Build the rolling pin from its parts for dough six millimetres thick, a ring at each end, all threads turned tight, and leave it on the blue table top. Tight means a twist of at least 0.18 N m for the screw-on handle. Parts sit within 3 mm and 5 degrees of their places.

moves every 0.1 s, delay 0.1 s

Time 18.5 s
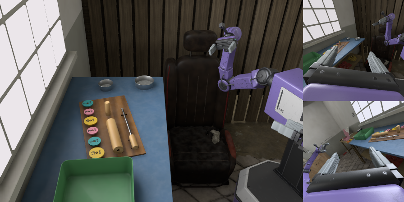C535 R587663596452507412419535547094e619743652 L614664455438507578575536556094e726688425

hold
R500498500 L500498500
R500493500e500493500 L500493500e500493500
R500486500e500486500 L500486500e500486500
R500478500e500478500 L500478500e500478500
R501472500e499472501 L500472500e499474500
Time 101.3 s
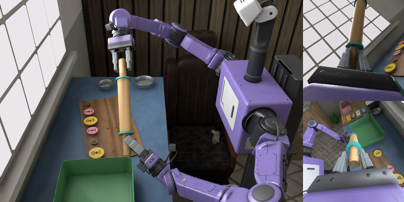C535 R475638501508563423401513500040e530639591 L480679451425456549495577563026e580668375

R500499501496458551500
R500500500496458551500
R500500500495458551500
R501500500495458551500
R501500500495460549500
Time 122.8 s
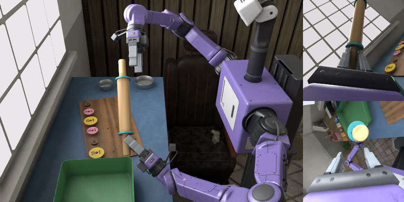C535 R489633493501568426511573567064e537628594 L480679451425455549495577563026e579668375

R510503491507469543500
R509505490508469543500
R508506490510469542500
R507507490511468542500
R506508490513469541500
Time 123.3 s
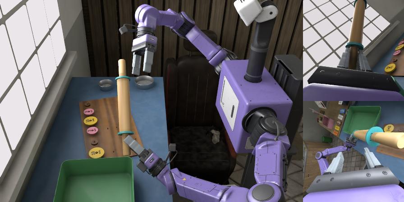C535 R493635489489573433436546561064e538627593 L480679451425456549495577563026e579668375

R506509489515469541500
R505509489517470540500
R504510488519471539500
R503511488521472538500
R501513487522473537500
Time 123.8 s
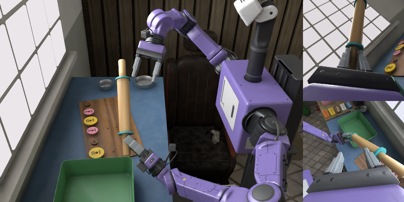C535 R495639484471576442405483525064e540624591 L480679451425456549495577563026e579668375

R499514487524474536500
R496516487526475535500
R493519487528477534500
R489522487530479532500
R481526487530481530500
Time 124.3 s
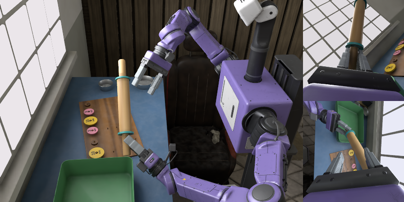C535 R493647478449574456429435473064e542618584 L480679451425456549495577563026e579668375

R475529487529484527500e505490466
R469530489520489519500
R468526492511494511500
R472520497
R480514499
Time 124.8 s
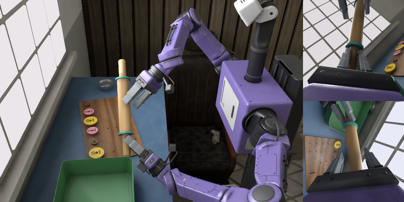C535 R481659472433568469460432439064e543615571 L480679450425455549495577563026e580668375

R489508500
hold
hold
hold
hold
R500500501500500500460
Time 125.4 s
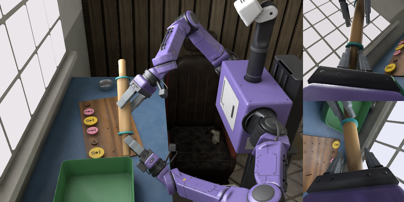C535 R477662472433567469460432439064e540618569 L480679451425455549495577563026e580668375

R501499500500500500460
R501499500500500500460
R501499500500500500490
R501500500500500500490
R501500501500500500490
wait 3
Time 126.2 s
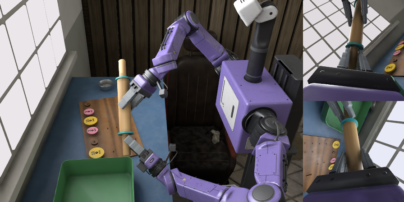C535 R477662472433567469460432439044e540618569 L480679451425456549495577563026e580668375

hold
L500499500501500500524
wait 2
R500497500 L501500500
L506500501
L514499502
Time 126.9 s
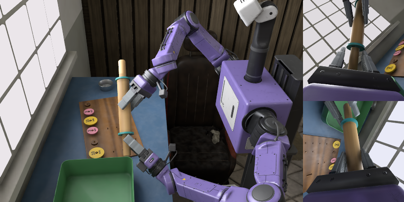C535 R477662472433568469459432439044e540618569 L480679451425455549495577564050e579668375

R501498500 L524499502
L532499503
R502500503499501499500 L533499503
R504504507498502497500 L529500504
R505509513496503494500 L520500503500500501500
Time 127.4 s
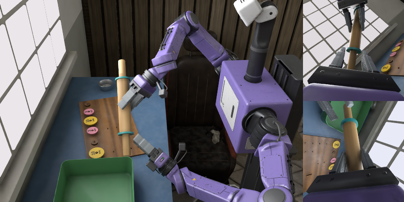C535 R477662472434568469459432439044e540618569 L490679451425455549496577564050e588670373

R507514519495504491500 L510500502
R509518525494505489500
R511523531493506486500
R513527535491507484500
R514529538490508482500
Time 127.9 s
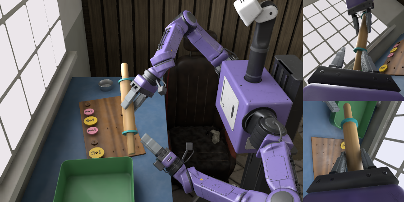C535 R480669481442574468446435447044e538621578 L495679452425455549495577564050e592671372

R515530540490509481500
R516531541490509481500
R516531540490508480500
R516531540490508480500
R516531540490508480500
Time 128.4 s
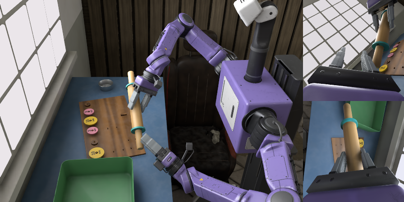C535 R486683498460583462423447464044e538631598 L495679452425455549495577564050e592671372

R516531540490509481500
R516530540490509481500
R516530540490509481500
R516530540489509480500
R515529539489508480500
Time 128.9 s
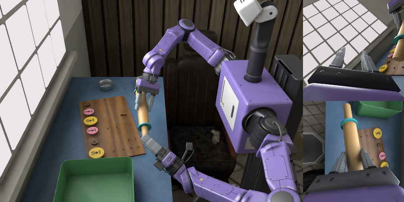C535 R493697516480586452407468482044e544644616 L495679452425455549495577564050e592671372

R515530538490508481500
R514533537491508482500
R512536531492507485500
R508538522494505489500
R505537512497503494500
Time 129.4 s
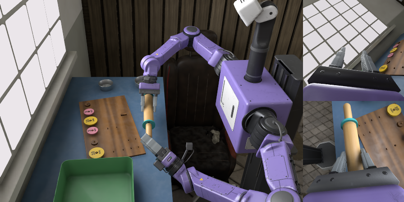C535 R499712533497581441400494497044e555658629 L495679452425455549495577564050e592671372

R502532505499501497500
R501524501
R501517500
R501510500
R501505500
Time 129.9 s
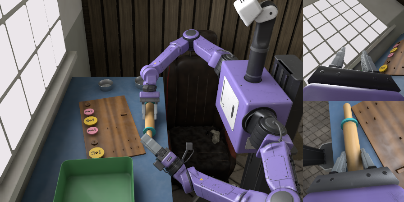C535 R500726536501579439400500499044e555662629 L495679452425455549495577564050e592671372

hold
hold
hold
R500500500500500500514
hold
hold
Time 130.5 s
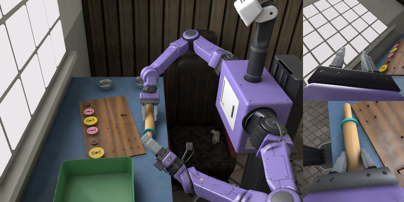C535 R500727536501579439400500499044e555662629 L495679452425455549495577564050e592671372

hold
R500496500
R500490501
R500479503
R500468504
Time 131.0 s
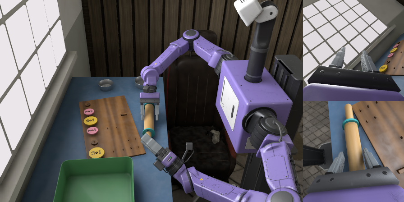C535 R500725536500579439400500499058e555662629 L495679452425455549495577564050e592671372

R500458507
R500450511
R501447515
R500448517
R500455516
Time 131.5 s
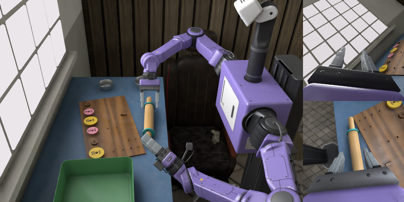C535 R500707540500579439400500500058e560659632 L495679452425455549495577564050e592671372

R500464513
R500476508
R500488504
hold
hold
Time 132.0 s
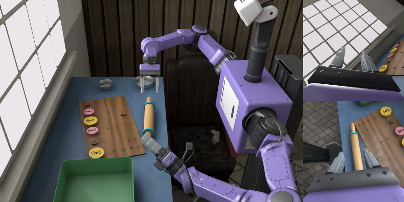C535 R500693545500579439400500499058e563657633 L495679452425455549495577564050e592671372

hold
hold
hold
hold
hold
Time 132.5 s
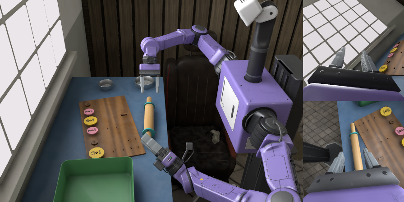C535 R500693545500579439400500499058e563657633 L495679452425455549495577564050e592671372

hold
hold
hold
hold
hold
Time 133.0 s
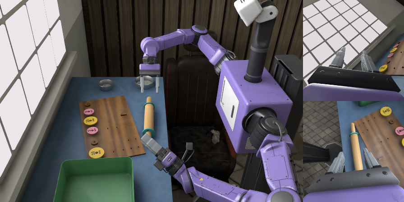C535 R500693545500579439400500499058e563657633 L495679452425455549495577564050e592671372

done
